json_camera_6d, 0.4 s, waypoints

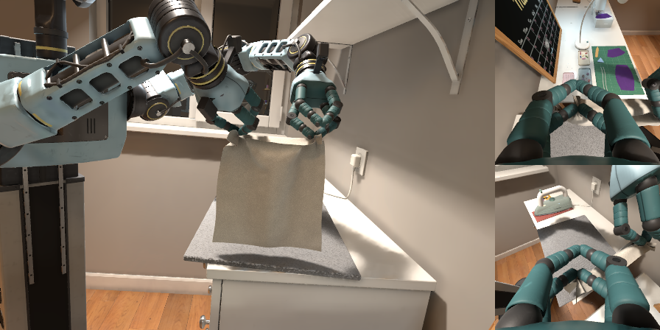R -8 -78 584, 35 42 83, 87 18 -46, 0, tips 19 -1 131, 19 8 132, -19 7 125, -19 -7 125. L 123 -66 558, -3 78 -62, -100 -7 -4, 0, tips 19 3 131, 19 -6 133, -19 -6 125, -19 8 126. Camera 1182, 9 -97 -21
{"right": {"position": [-0.008, -0.078, 0.584], "rotation": [0.341, -0.888, 0.308, 0.872, 0.176, -0.457], "gripper": 0.000, "thumb": [0.019, -0.001, 0.131], "index": [0.019, 0.008, 0.132], "middle": [-0.019, 0.007, 0.125], "ring": [-0.019, -0.007, 0.125]}, "left": {"position": [0.123, -0.066, 0.558], "rotation": [0.077, -0.615, -0.784, -0.996, -0.074, -0.039], "gripper": 0.000, "thumb": [0.019, 0.003, 0.131], "index": [0.019, -0.006, 0.133], "middle": [-0.019, -0.006, 0.125], "ring": [-0.019, 0.008, 0.126]}}

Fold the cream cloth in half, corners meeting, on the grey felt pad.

{"right": {"position": [-0.009, -0.070, 0.592], "rotation": [0.349, -0.879, 0.324, 0.872, 0.178, -0.456], "gripper": 0.000, "thumb": [0.019, 0.022, 0.116], "index": [0.019, -0.028, 0.107], "middle": [-0.019, -0.006, 0.118], "ring": [-0.019, 0.007, 0.118]}, "left": {"position": [0.123, -0.058, 0.566], "rotation": [0.076, -0.615, -0.785, -0.996, -0.074, -0.039], "gripper": 0.000, "thumb": [0.019, -0.021, 0.116], "index": [0.019, 0.032, 0.105], "middle": [-0.019, 0.005, 0.119], "ring": [-0.019, -0.006, 0.118]}}
